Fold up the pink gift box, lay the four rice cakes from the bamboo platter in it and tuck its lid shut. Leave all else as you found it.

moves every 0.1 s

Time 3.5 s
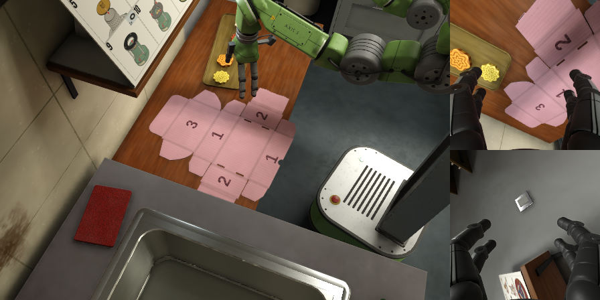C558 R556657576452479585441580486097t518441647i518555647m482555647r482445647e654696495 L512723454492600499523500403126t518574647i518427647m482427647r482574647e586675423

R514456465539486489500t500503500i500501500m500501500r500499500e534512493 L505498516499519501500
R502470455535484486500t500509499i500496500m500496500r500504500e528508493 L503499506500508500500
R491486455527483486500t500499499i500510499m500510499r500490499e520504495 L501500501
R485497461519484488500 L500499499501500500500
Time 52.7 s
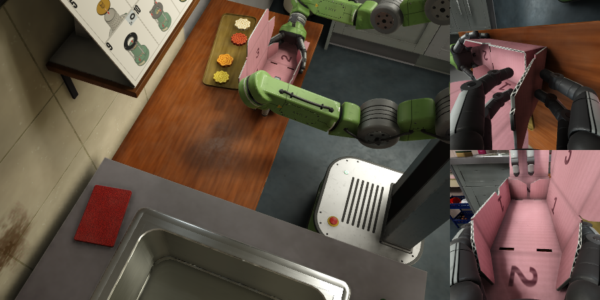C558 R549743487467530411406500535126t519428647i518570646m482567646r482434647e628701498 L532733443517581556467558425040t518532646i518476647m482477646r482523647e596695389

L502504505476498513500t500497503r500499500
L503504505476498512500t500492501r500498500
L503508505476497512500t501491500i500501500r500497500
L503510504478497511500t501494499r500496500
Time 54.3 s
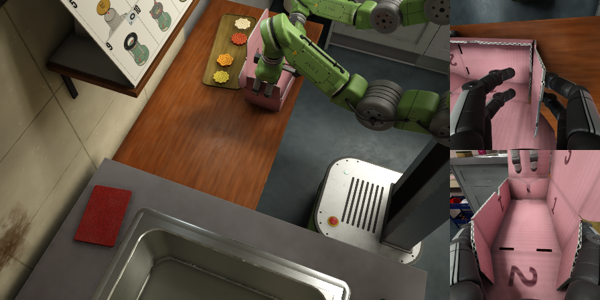C558 R549743487467530411406500535126t519428648i518570646m482567646r482434646e628701498 L532725446501598521459519411030t518523647i518477647m482477646r482524647e596689398

L498477497521501489500r500499499
L498480496528500486500r500498499
L497485495533499484500e491501480
L497489495536499484500t500500501r500499500e490507480
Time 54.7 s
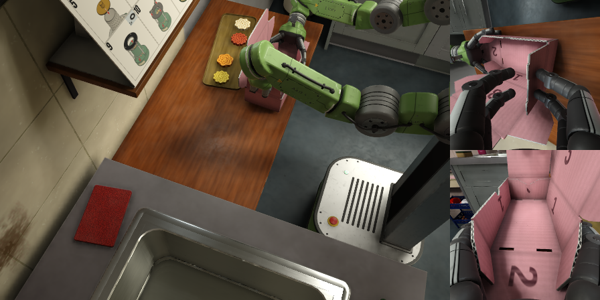C558 R549743487467530411406500535126t519428648i518570646m482567646r482434646e628701498 L531717446519579559467561428030t518523646i518477647m482477646r482522646e592686391

L499495496537499484500t500499501r500500501e491510482
R501499499501500500500 L501499500539500483500r500501500e490512486
L502502503537501484500t500497500
R501500500 L502503505533500487500t500497499
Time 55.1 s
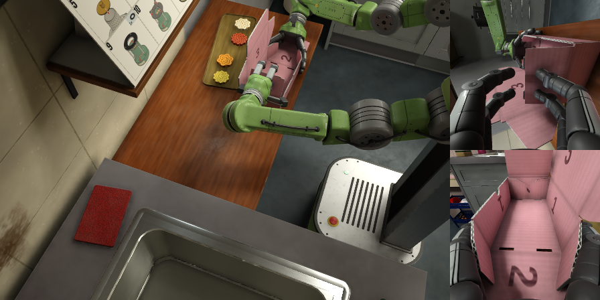C558 R549743487467531411406500535126t519428648i518570646m482567646r482434646e629702497 L531716446533532589485595472029t518522647i518477647m482477646r482523646e588690385

L502502504524500491500t500497498
L502501502
L502500501503499499500t500501499
R501499499 Lt500505500
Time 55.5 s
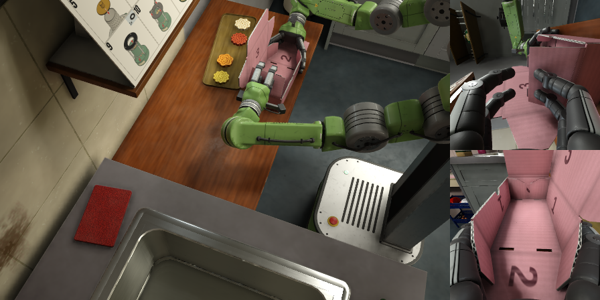C558 R549744487467531411406500535126t519428648i518570646m482567646r482434646e628702498 L531716447533515593491599487027t518520645i518477647m482477646r482523646e586693384

L502500500500500500500t500507501
Lt500510503
Lt500509504
Lt500506504
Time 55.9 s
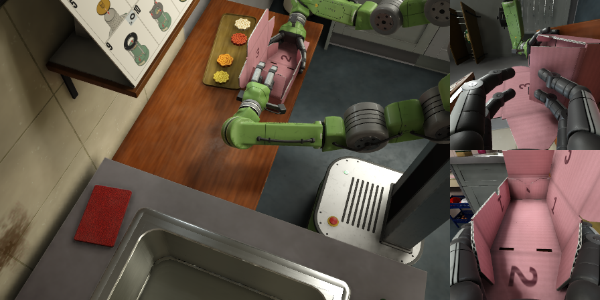C558 R549743487467531411406500535126t519428648i518570646m482567646r482434646e628702498 L531716447534515593491599487033t518527648i518477647m482477646r482523646e586693384

Lt500502503
L501499500t500497501
Lt500493498
Lt500491495
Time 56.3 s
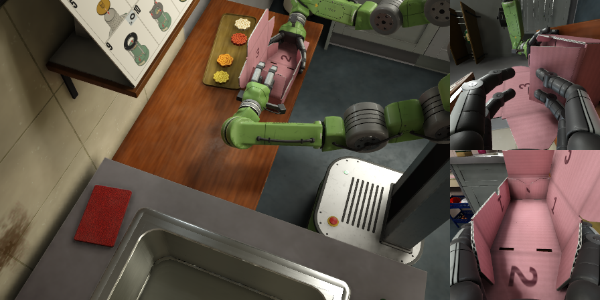C558 R549743487467531411406500535126t519428648i518570646m482567646r482434646e628702498 L531716447534516593491599487028t518521648i518477647m482477646r482523646e586693384

Lt500495495
Lt500499496
Lt500504499
Lt500505502r500500501
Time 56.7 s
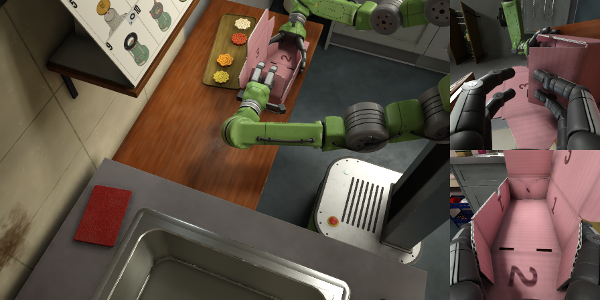C558 R549743487467531411406500535126t519428648i518570646m482567646r482434646e628702497 L531716447534515593491599487027t518520643i518477647m482477646r482523646e586693384

L500501494504501498500t500504503
L497502484509502495500t500503504r500500502
L496507482511502493500t500503504r500499500
L496513488509502494500t500504504r500500499
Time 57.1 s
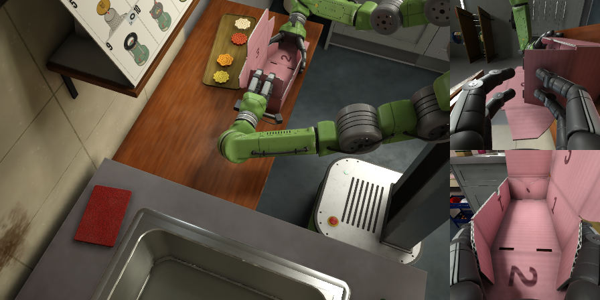C558 R549743487467531411406500535126t519428648i518570646m482567646r482434646e628702497 L530718442537502593498600499030t518524648i518477647m482477646r482523647e581692382

L498519495503502497500r500500499
L500520499498501500500t500501500
L502519501492501504500t500499497
L503516502485501506500t500502496
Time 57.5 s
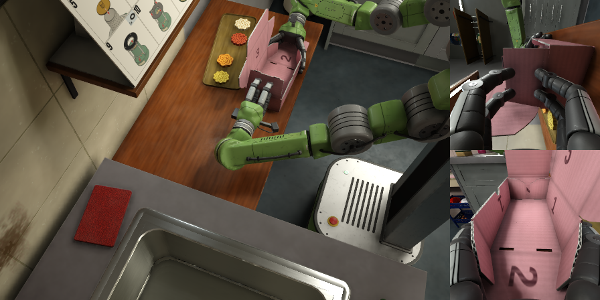C558 R549743487467531411406500535126t519428648i518570646m482567646r482434646e628702498 L529726441539507592497600493027t518521646i518477647m482477646r482523647e577693382

L503512503479500509500t500504496
L503509504475501511500t500503498
L503505505474501513500t500499501
L504503505475500514500
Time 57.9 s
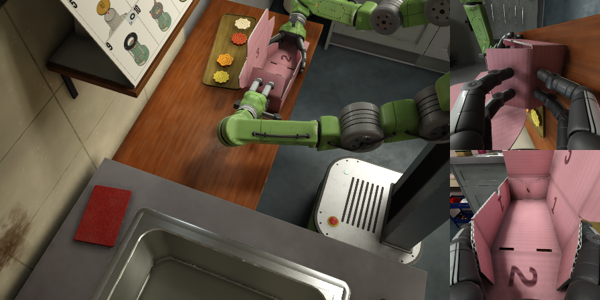C558 R549743487467531411406500535126t519428648i518570646m482567646r482434646e628702497 L530731443535545582481589459033t518524645i518475647m482477646r482523647e583693384

L505502505475499515500t500498502i500502499
L505502506475499515500i500505498
L505502506475499515500i500508498
L505503506474499515500i500510498
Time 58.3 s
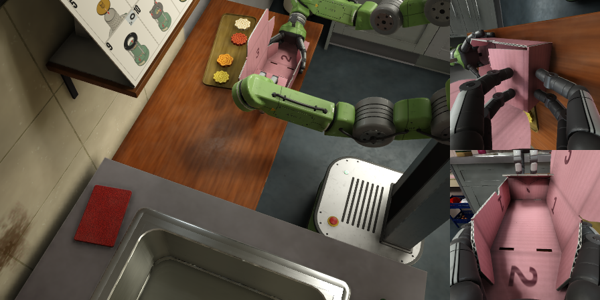C558 R549743487467531411406500535126t519428648i518570646m482567646r482434646e628702498 L531733445520577560466563430031t518523646i518475646m482477646r482523647e592693388

L504505506474498514500i500510498
L504506505475498513500i500509499
L503507505476498513500
L503510505476498513500i500501501
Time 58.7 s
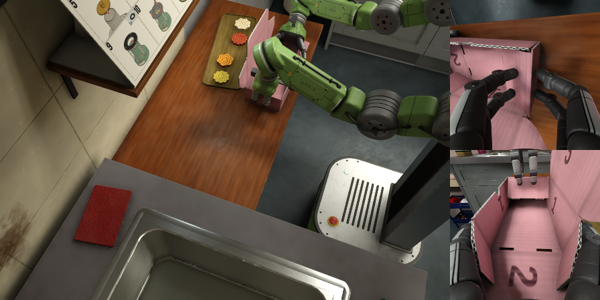C558 R549743487467531411406500535125t519429648i518570646m482567646r482434646e628702497 L532736446502596528460527413024t518523646i518482645m482477646r482523647e597693394

L503512504478498512500i500496502
L502512503480498510500i500492503
L501509501487498506500i500490502
L501505500494499503500i500492501
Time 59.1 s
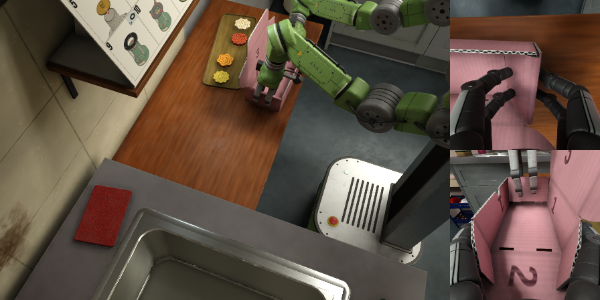C558 R549744487467531411406500535125t519429648i518570646m482567646r482434646e628702497 L532740447491599505461501408034t518523646i518472648m482477646r482523647e599694400

Li500497499
Li500503498
Lm500499500
L500501498t500495500i500506499r500495500
L500502498500500499500i500501500
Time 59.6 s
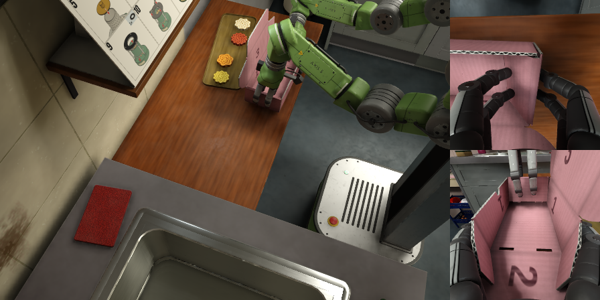C558 R549743487467531411406500535125t519429648i518570646m482567646r482434646e628702497 L532740447490599504460500408033t518522646i518473647m482476646r482522647e599694400

L500503497t500495500r500495500
L499504497500501499500t500499500i500502500m500501500r500499500
L499505497t500491496i500516495m500515495r500487495
L500504497t500484493i500526491m500525491r500477490
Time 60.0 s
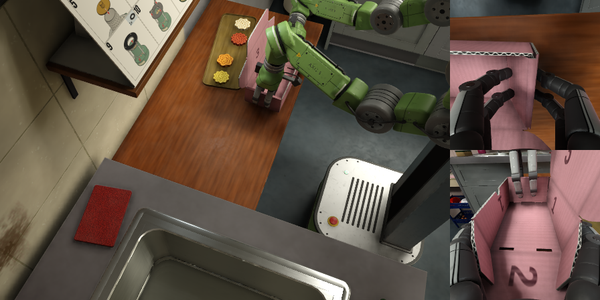C558 R549743487467531411406500535125t519429648i518570646m482567646r482434646e628702497 L531741446491600504460500409025t518517646i518476646m482478646r482517646e598695400

L500502496t500487495i500521493m500520493r500481492
L500501496r500483492
L500502496499500500500t500489496i500517494m500517494r500482492
L500502497t500490495i500517493m500518493
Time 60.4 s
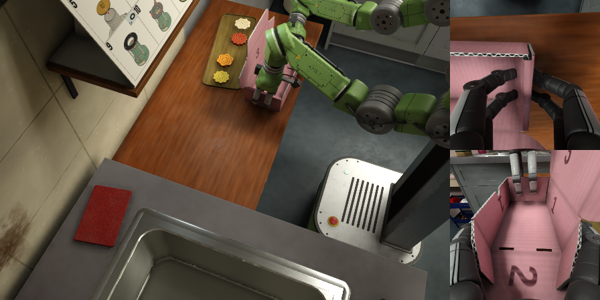C558 R549743487467531411406500535125t519429648i518570646m482567646r482434646e628702497 L531742445491600504460500408013t518511644i518483644m482483644r482511644e599695399

Lt500490495i500518493m500518492r500482491
Lt500490495m500517493r500482491
L501500499
L501501499t500491495i500513494m500516493r500482491
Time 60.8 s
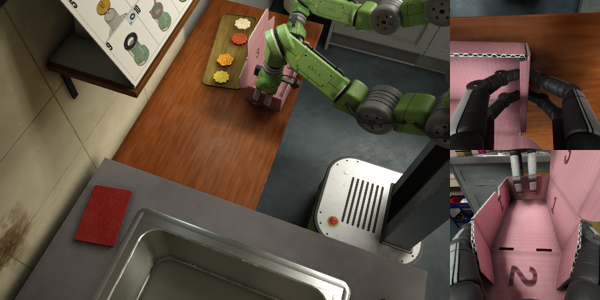C558 R549743487467531411406500535125t519429648i518570646m482567646r482433646e628702497 L531743445491600503460500408004t518508643i518488643m482488643r482508643e599695399

L500504499t500490495i500515493m500517492r500481490
L500507499t500489495i500516493m500518492
L501508499i500517492m500519491r500480489
hold
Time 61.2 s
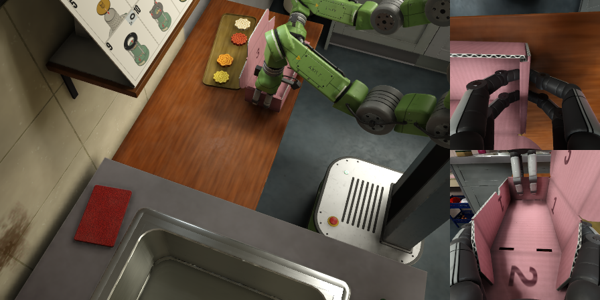C558 R549743487467531411406500535125t519429648i518570646m482567646r482434646e628702498 L531743445491600504460500408004t518508642i518488642m482488642r482508642e598695399

hold
Lt500492496i500512495m500514494r500486493
L501507499500500499500t500498499i500504499m500504499r500496499
Lt500501500i500499500m500499500r500501500
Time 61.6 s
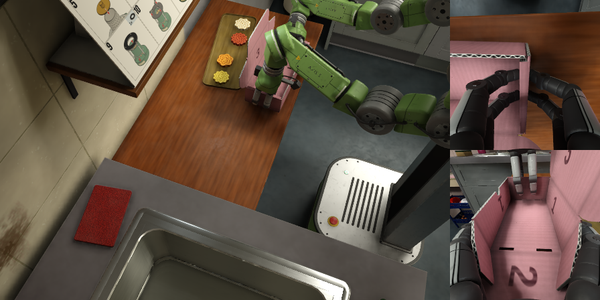C558 R549743487467531411406500535125t519429648i518570646m482567646r482433646e628702498 L531743445491600504460500408005t518509642i518487642m482487643r482508642e598695399

Lt500501500i500499500m500499500r500501500
Lt500502500i500498500m500499500r500501500
Lt500502500i500498500m500498500r500502500
Rt499499499 Lt500509501i500493501m500492501r500509501
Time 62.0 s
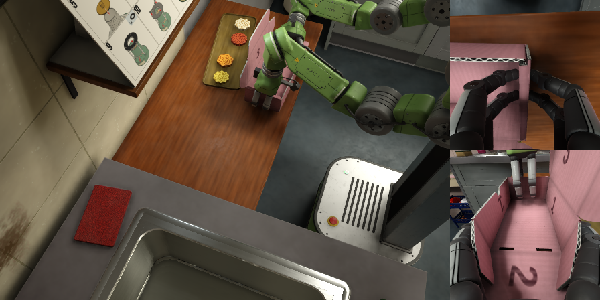C558 R549743487467531411406500535124t519429648i518569646m482567646r482434646e628702498 L531745445492600504460500408011t518511643i518485643m482485643r482511643e599696399

Rt499497498 Lt500516503i500486503m500485503r500518503
Rt498495497 Lt500515503i500486503m500486503
Rt498495497 Lt500510502i500491502m500492502r500511502
Rt499496499 Lt500505501i500496501m500497501r500506501
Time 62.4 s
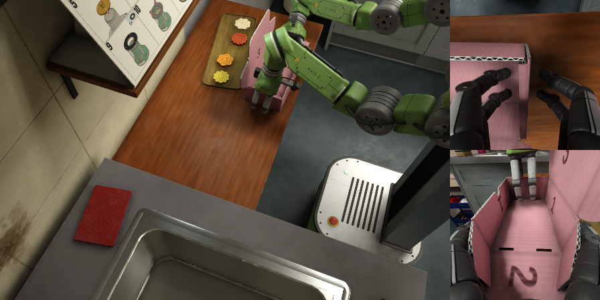C558 R549743487467531411406500535126t517423644i518569646m482566646r482433646e628702497 L531745445492600504460500408041t518528646i518471646m482471646r482528646e599696399

Rt501501501i500498501 Lt500503501m500499501r500503501
Rt501504502 Lm500499501
Lm500499500
hold
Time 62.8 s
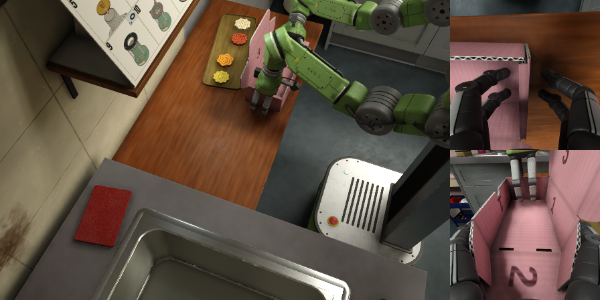C558 R549743487467531411406500535126t518426646i518569646m482566646r482433646e628702497 L531745445492600504460500408044t518530647i518470646m482470646r482530647e599696399

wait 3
L500500499
hold
hold
Re497493502 L501497499e499493500
L501486499502500498500e496489501
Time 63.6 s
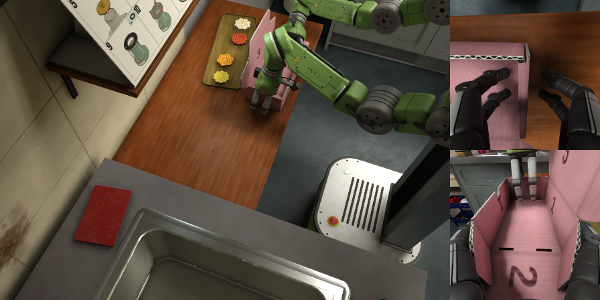C558 R549743487467531411406500535126t518426646i518569646m482566646r482433646e628701498 L531744445492600504460500409044t518530647i518470646m482470646r482530647e599695399

L501474500503501495500
L501470500505501494500
L501469501506500493500
L503472504510500491500
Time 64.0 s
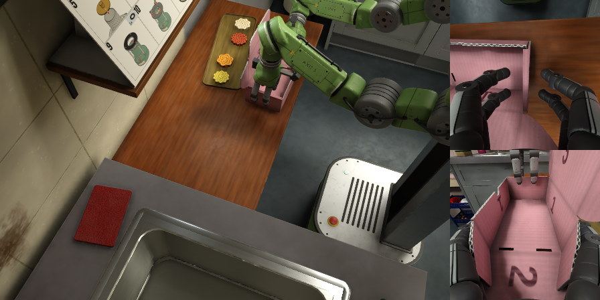C558 R549744487467531411406500535126t518426646i518569646m482566646r482433646e628700498 L531732446501599512460511409044t518530647i518470646m482470646r482530647e595689399

L504475508514501490500
L506484512516501490500
L507492514515500491500
L506498513512500493500
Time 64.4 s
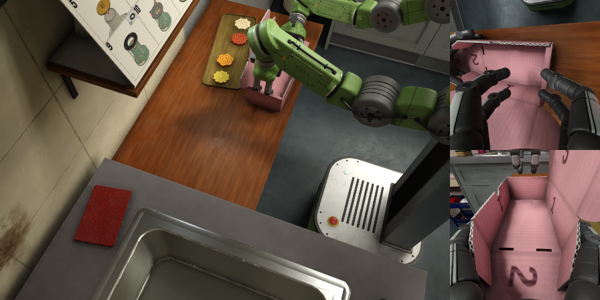C558 R549743487467531411406500535126t518426646i518569646m482566646r482433646e628700498 L534726452515593533462536415044t518530647i518470646m482469646r482530647e593684397

L505501510509500496500
L504506506505500498500
L502511502
L501513500
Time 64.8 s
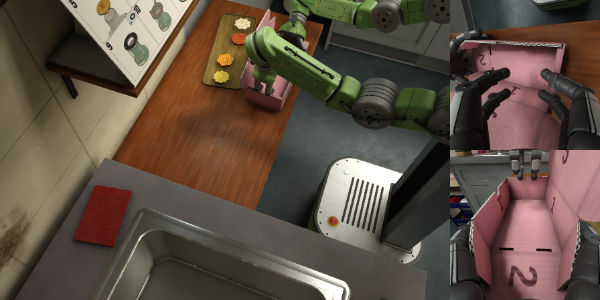C558 R549743487467531411406500535126t518426646i518569646m482566646r482433646e628700498 L535729454517591538463542417044t518530647i518470646m482469646r482528646e592686397

L501514499
L502515498r500504501
L502516498r500508501
L502515499r500510502
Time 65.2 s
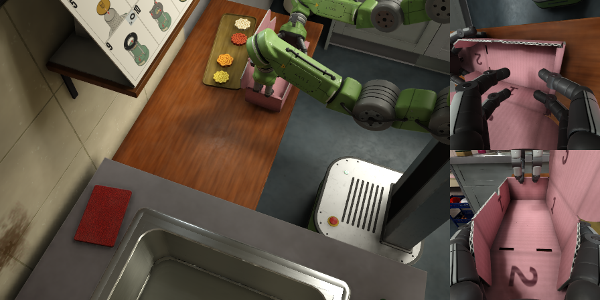C558 R549743486467531411406500535126t518426646i518569646m482566646r482434646e628700498 L535731454515591538462541417040t518526646i518470646m482469646r482521644e593687397

Lt500505501r500513503
Lt500506501r500515503
Lt500507501r500517504
L502511498t500509501i500498500m500499500r500520504
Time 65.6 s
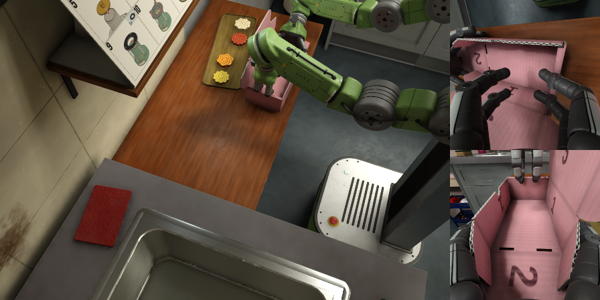C558 R549743487467531411406500535126t518426646i518569646m482567646r482434646e628700498 L535731455514592538462540416042t519528646i518470646m482469646r482523645e593688397

L502500498t500515501i500492500m500493500r500528503
L501489497t500522500i500487500m500488500r500536500
Rt501502501 L498483493500500499500t500527499i500484501m500484500r500541497
Ri500495501 L495481485499500502500t500516499i500482500m500482500r500539493
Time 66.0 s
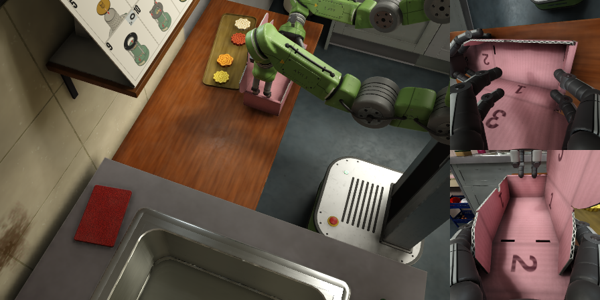C558 R548744487467531411406500535124t518427647i518568647m482565646r482435647e628700498 L534726453515592537463540416083t519554646i518456647m482456647r482557646e592685397

L488486464494500507500t500513500i500482500m500482500r500535491
Ri500495501 L480491448491499509500t500509501i500482500m500482500r500518496
Rr500502500 L481497451495495503500t500513500i500482500m500482500r500502502
Ri500498501m500499500 L486502462502491494500t500513499i500482498m500482498r500497504
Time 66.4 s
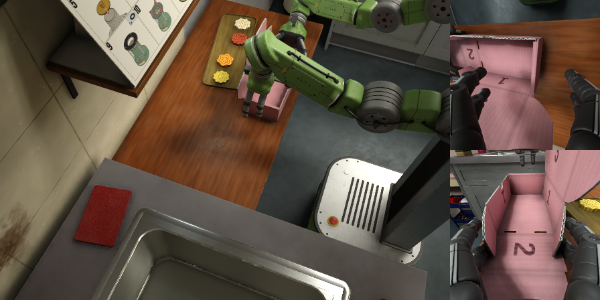C558 R549743487467531411406500535119t519428647i518563648m482561647r482439647e628700498 L527723435508595531465532412122t519569646i518432647m482432647r482580642e593684392

L491506470509483483500t500512497i500486496m500485496r500498502
Rr500502501 L494508474513474475500e483493483
Rr500504501 L498511478514469470500t500505498i500496498m500496498
L500513482513469468500t500502499
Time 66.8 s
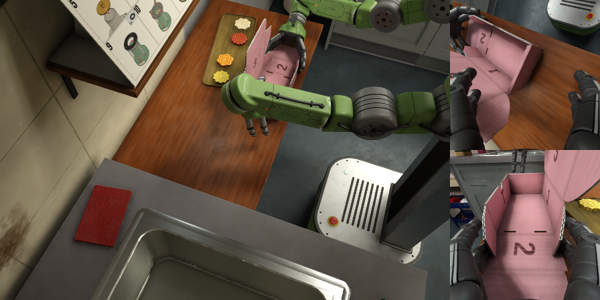C558 R549743487467531411406500535119t519428647i518563648m482561647r482440648e628700498 L525727425525580555515553416126t519580643i518421643m482421643r482579643e587681385

Rr500505500 L500513489509471470500
Rr500505500 L500514496505474471500
L499517504502476470500
Ri500497501 L499520509500476468500e482506497
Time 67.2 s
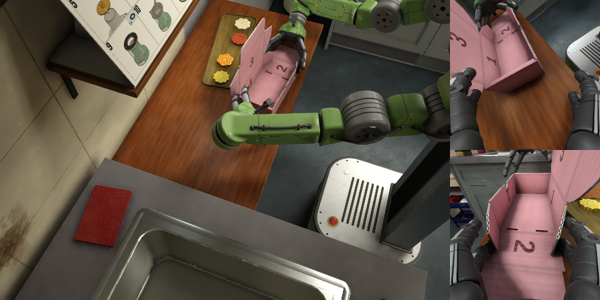C558 R549743487467531411406500535119t519428647i518564648m482561647r482443648e628700498 L524733425533562571566539436126t519580643i518421643m482421643r482579643e581679381

L499521512500478468500
Rr499502500 L500520513502481469500
Ri500498500r499503500 L503516515504486475500
L507514518506491481500
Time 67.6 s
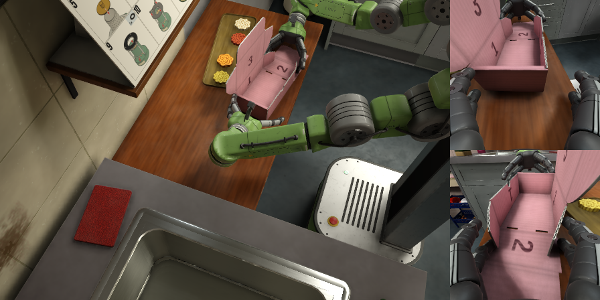C558 R549743487467531411406500535118t519428647i518563648m482561647r482444647e628701498 L525740431537544582589508456126t519580643i518419643m482421643r482579643e573681380

L513512526508495486500
L516509532508497490500
L515506530505499495500i500503502
Rt500499500 L513502524i500505503
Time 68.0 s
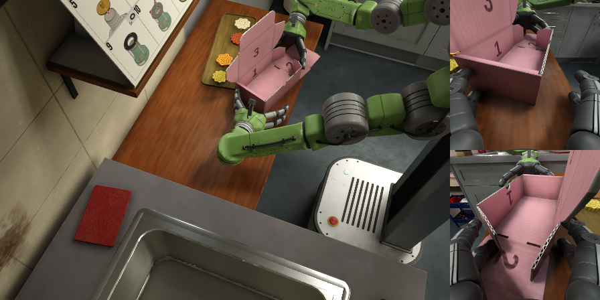C558 R549743487467531411406500535117t519428647i518562648m482561647r482443647e628701498 L529744443538531587592500460126t519580643i518416641m482421643r482579643e572684384

L511500519500501500500i500507503
L509500514i500508504
Rt500498499r500504500 L506500509i500509504
Rt499498499r500504500 Li500510505
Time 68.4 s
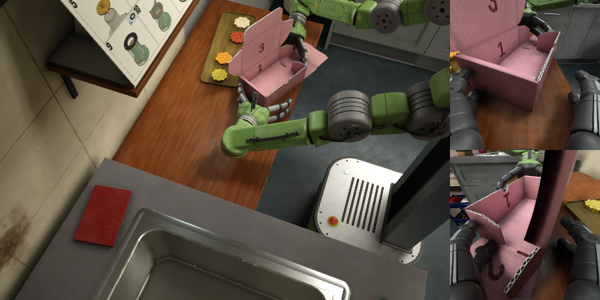C558 R549743487467531411406500534122t518423645i518561648m482561647r482445647e628701498 L532744448538531587592500460126t519580643i518416641m482421643r482580643e574685386

Rt499499500r500505500 Li500512505
Rt500503502 Li500512506
Rt500506503r500505500 Li500512505
Rt501509504 Li500511505
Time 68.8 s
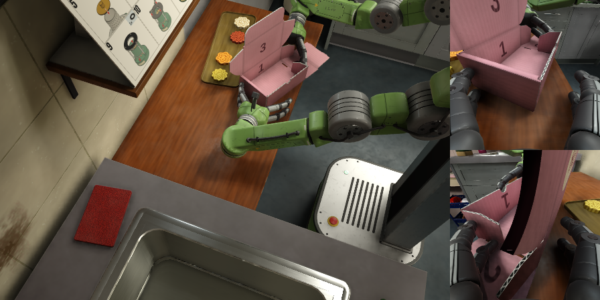C558 R549743487467531411406500534123t518422645i518561648m482561647r482448647e628701498 L532744449538531587592500460126t519580643i518419643m482421643r482580643e575685387

hold
Rt501505501
Rt500505499i500508498m500509499r500479499 L500498498t500498501i500507503m500501501r500498501
R501499500t500498499i500514498m500515499r500469497 L491492490497501502500t500492503i500508502m500507503r500493503e495498497
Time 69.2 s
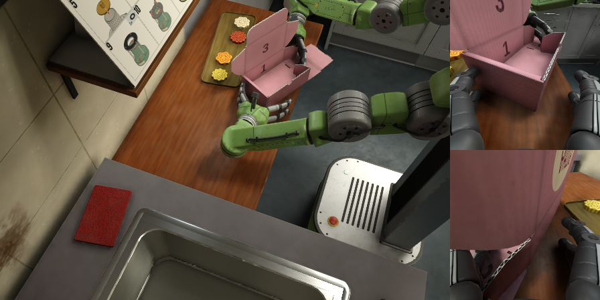C558 R549743487467531411406500535122t518427646i518565648m482566647r482438647e628701498 L531743448538531587592500460126t519578644i518424645m482421644r482579644e574685386

R502499502t500492495i500518494m500518495r500464490e500500500 L481485482495501503500t500489503i500512502m500511503r500489503e492499495
R504498508t500488492i500518491m500517492r500471485 L476480479494502503500t500491502i500511501m500510502
R507497514t500486491i500514491m500514492r500488492 L476478481493502503500t500495501i500512500m500510501r500490501
R508496519t500491495r500499498 L474475488492501503500t500497500i500505499m500512500r500488500
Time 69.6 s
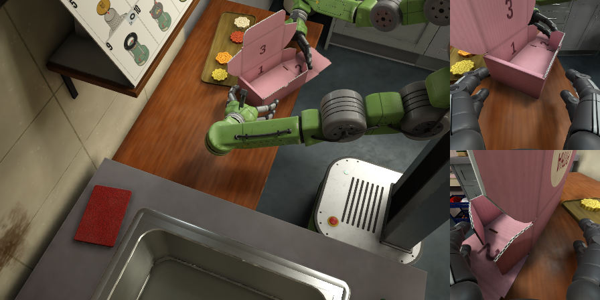C558 R550743491467531411406500535126t518412637i518586639m482586639r482407636e628700499 L521736440538541583591500458111t519567647i518440647m482435647r482565647e570682384

R510497522t500496498m500505497 L474473497491501502500t500495500i500504500m500510500r500489500
R511496524i500502499r500503501 L477475505492502502500t500491500i500503500m500505500r500495500
R511496523 L481479511494502501500t500495501i500505501m500503501r500497501
R509496520 L491485517496503499500t500492502i500518501m500516501r500484501
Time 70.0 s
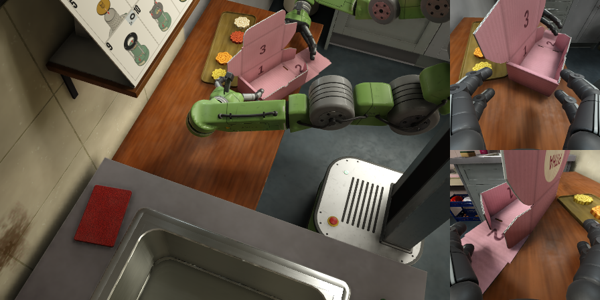C558 R554741501466531411406500535126t518411637i518589637m482589637r482411637e628698504 L511726442540550577590497456099t519560647i518445647m482444647r482557647e561672386

R508496516 L501488523498504498500t500499500i500500499m500501500r500499500
R505498509 L509493522499504499500t500499499i500499499m500500499r500500499
L513497517499504499500t500500498i500491499m500493499r500507499
R502499499 L514500509500503500500t500499499
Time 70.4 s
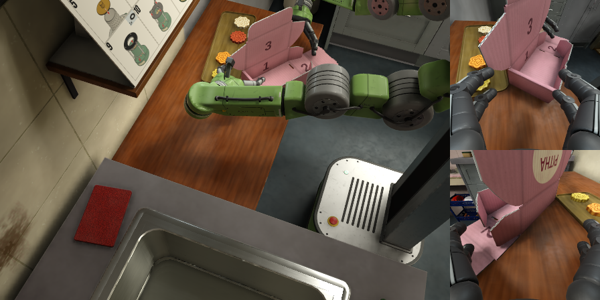C558 R556741504467531411406500535126t518411637i518589637m482589637r482411637e627696507 L515724451546550573587494450096t519557647i518445647m482445647r482555647e559669392

L514500501500502500500i500497500
L514500493500500500500
L514500488501497500500
L515501485501495500500
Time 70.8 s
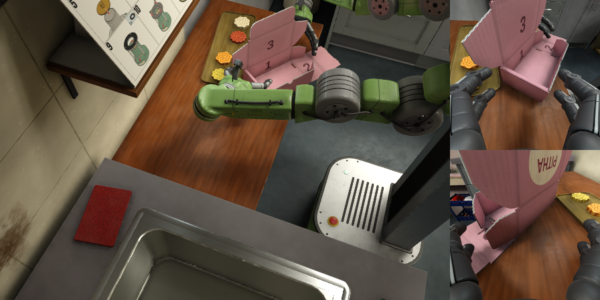C558 R556741504467531411406500535126t518411637i518589637m482589637r482411637e627696507 L520725448544550575588494452097t519556646i518443647m482444647r482556646e565671390

L516500484500495500500
L517500485500495500500
L517500486500495500500
L518500488500495499500
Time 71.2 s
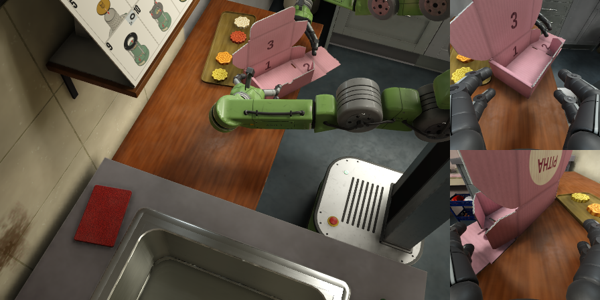C558 R556741504467531411406500535126t518411637i518589637m482589637r482411637e627696507 L527725442537551578591495460097t519556646i518443647m482444647r482556646e577674386

L517499489501495499500
L515499490501495500500
L513500492500496500500
L508500495
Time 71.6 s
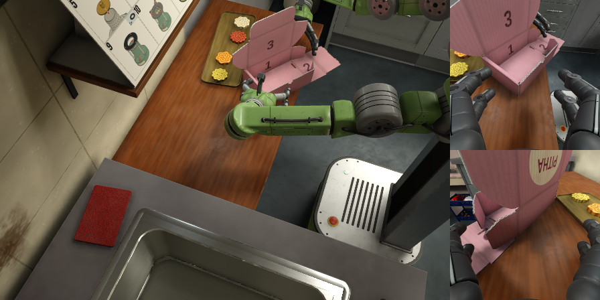C558 R556741504467531411406500535126t518411637i518589637m482589637r482411637e627696507 L533725438532550580594494466097t519556646i518443647m482444647r482556646e587676383

hold
hold
hold
Re498493502 L489498504499501500500t500496500i500503500m500503500r500497500
